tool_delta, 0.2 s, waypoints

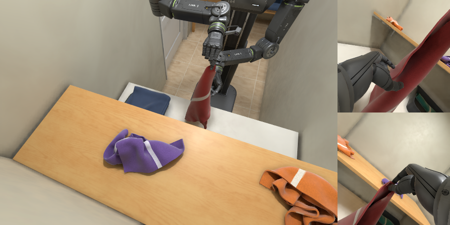R 130 482 434, -18 76 -62, -22 -64 -73, 0, tips 13 37 104, 13 49 106, 5 38 53, -8 36 47, -18 35 42. L 149 705 471, -75 21 -63, -65 0 76, 28, tips 13 -11 104, 13 -67 106, 5 -37 62, -8 -34 56, -18 -33 50. Base. Camera 1009, -5 89 46, 100 6 0

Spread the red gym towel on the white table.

R500500500500500500500t507539472i511456469m500500500r500500500l500499501 L500499505500500500499t500500500i500500500m500500500r500501500l501500500 B500500500
